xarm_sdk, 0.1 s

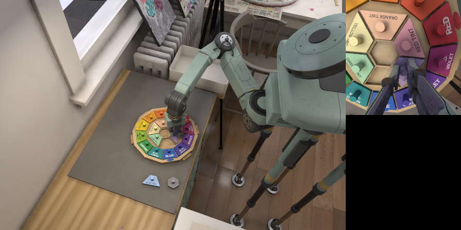R 576 41 56, 0 0 -100, -91 -42 0, 14. Base. Camera 492 725 1172, 8 -57 -82, -99 -16 2
arm.set_servo_cartesian([575.9, 40.9, 56.4, 179.8, 0.3, -65.0])
arm.set_gripper_position(96)
base.move(0.0, 0.0, 0.0)

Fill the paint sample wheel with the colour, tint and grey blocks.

arm.set_servo_cartesian([575.9, 40.9, 57.4, 179.9, 0.2, -65.0])
arm.set_gripper_position(273)
base.move(-0.2, 0.0, 0.0)
